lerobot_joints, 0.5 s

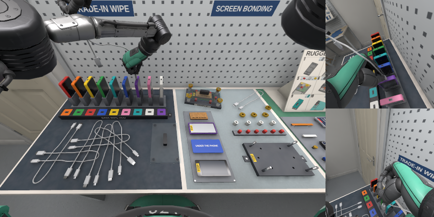R joints 120 4 -93 66 129 -39 24, 494 246 425, -23 58 -78, 73 63 25, 0, tips 17 40 107, 19 53 108, 6 45 65, -10 42 57, -22 41 52. L joints 111 8 -114 62 81 -104 150, 608 128 194, 27 7 -96, 12 -99 -4, 0, tips 15 -40 125, 17 -52 126, 6 -45 64, -11 -43 57, -22 -42 51. Torso joints 285. Base. Head 0 43. Camera 118 0 488, 67 0 -74, 0 -100 0
{"right_j1.pos": 120.3, "right_j2.pos": 4.3, "right_j3.pos": -93.5, "right_j4.pos": 65.7, "right_j5.pos": 128.8, "right_j6.pos": -38.7, "right_j7.pos": 23.8, "right_grip.pos": 0, "right_thumb_x.pos": 17.2, "right_thumb_y.pos": 40.0, "right_thumb_z.pos": 107.3, "right_index_x.pos": 18.9, "right_index_y.pos": 52.8, "right_index_z.pos": 108.2, "right_middle_x.pos": 6.5, "right_middle_y.pos": 44.6, "right_middle_z.pos": 64.5, "right_ring_x.pos": -10.1, "right_ring_y.pos": 42.1, "right_ring_z.pos": 57.3, "right_little_x.pos": -21.5, "right_little_y.pos": 41.1, "right_little_z.pos": 52.2, "left_j1.pos": 110.8, "left_j2.pos": 7.8, "left_j3.pos": -114.3, "left_j4.pos": 62.2, "left_j5.pos": 81.0, "left_j6.pos": -104.2, "left_j7.pos": 149.8, "left_grip.pos": 0, "left_thumb_x.pos": 15.3, "left_thumb_y.pos": -39.8, "left_thumb_z.pos": 124.6, "left_index_x.pos": 16.6, "left_index_y.pos": -52.2, "left_index_z.pos": 125.8, "left_middle_x.pos": 6.4, "left_middle_y.pos": -45.2, "left_middle_z.pos": 63.8, "left_ring_x.pos": -10.5, "left_ring_y.pos": -43.2, "left_ring_z.pos": 56.8, "left_little_x.pos": -22.1, "left_little_y.pos": -41.9, "left_little_z.pos": 51.5, "t1.pos": 284.9, "forward.pos": 0.0, "left.pos": 0.0, "turn_left.pos": 0.0, "pan.pos": 0.0, "tilt.pos": 43.3}

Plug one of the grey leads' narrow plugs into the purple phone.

{"right_j1.pos": 120.2, "right_j2.pos": 4.2, "right_j3.pos": -93.4, "right_j4.pos": 65.5, "right_j5.pos": 128.8, "right_j6.pos": -38.7, "right_j7.pos": 23.7, "right_grip.pos": 0, "right_thumb_x.pos": 18.0, "right_thumb_y.pos": 45.3, "right_thumb_z.pos": 104.0, "right_index_x.pos": 19.7, "right_index_y.pos": 48.0, "right_index_z.pos": 105.5, "right_middle_x.pos": 6.4, "right_middle_y.pos": 44.1, "right_middle_z.pos": 64.9, "right_ring_x.pos": -10.6, "right_ring_y.pos": 41.5, "right_ring_z.pos": 57.8, "right_little_x.pos": -21.2, "right_little_y.pos": 40.8, "right_little_z.pos": 52.5, "left_j1.pos": 110.3, "left_j2.pos": 7.8, "left_j3.pos": -114.4, "left_j4.pos": 62.2, "left_j5.pos": 80.7, "left_j6.pos": -103.9, "left_j7.pos": 150.0, "left_grip.pos": 0, "left_thumb_x.pos": 15.9, "left_thumb_y.pos": -49.4, "left_thumb_z.pos": 121.7, "left_index_x.pos": 18.0, "left_index_y.pos": -39.8, "left_index_z.pos": 121.7, "left_middle_x.pos": 6.4, "left_middle_y.pos": -45.2, "left_middle_z.pos": 63.7, "left_ring_x.pos": -10.7, "left_ring_y.pos": -43.3, "left_ring_z.pos": 56.7, "left_little_x.pos": -21.8, "left_little_y.pos": -42.0, "left_little_z.pos": 51.5, "t1.pos": 285.0, "forward.pos": 0.2, "left.pos": 0.2, "turn_left.pos": 0.0, "pan.pos": 0.0, "tilt.pos": 43.3}
